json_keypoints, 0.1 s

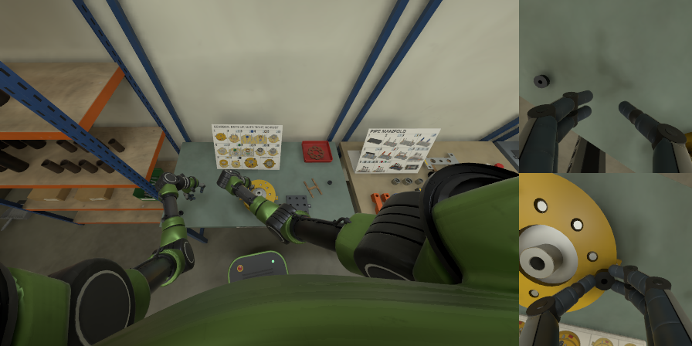R 502 2 904, 1 2 -100, -21 98 2, 16, tips 0 -21 143, 12 12 146, -12 13 146. L 541 264 919, 0 0 -100, 45 -89 0, 35, tips 0 26 145, 12 -25 147, -12 -26 147. Base. Head -11 60. Camera 99 -11 1828, 49 -9 -87, -19 -98 0
{"right": {"points": [501.2, -0.3, 1024.3, 505.8, -15.8, 904.0, 497.9, 19.8, 904.7], "thumb": [0.0, -20.9, 143.2], "index": [11.5, 12.5, 145.8], "middle": [-11.5, 13.0, 145.6]}, "left": {"points": [541.3, 264.7, 1039.0, 553.7, 240.1, 919.0, 528.8, 288.8, 918.9], "thumb": [0.0, 26.4, 145.4], "index": [11.5, -25.0, 146.8], "middle": [-11.5, -25.8, 146.9]}, "base": [0.0, 0.0, 0.000], "head": [-0.186, 1.050]}

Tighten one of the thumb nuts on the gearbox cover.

{"right": {"points": [502.4, 0.8, 1025.5, 497.5, -8.4, 905.5, 507.6, 10.8, 905.6], "thumb": [0.0, 7.6, 129.0], "index": [11.5, -13.5, 132.8], "middle": [-11.5, -13.1, 132.6]}, "left": {"points": [541.6, 264.7, 1038.9, 553.8, 240.2, 918.9, 529.2, 288.5, 918.8], "thumb": [0.0, 26.7, 145.5], "index": [11.5, -24.9, 146.9], "middle": [-11.5, -25.7, 147.0]}, "base": [-0.1, 0.1, 0.000]}
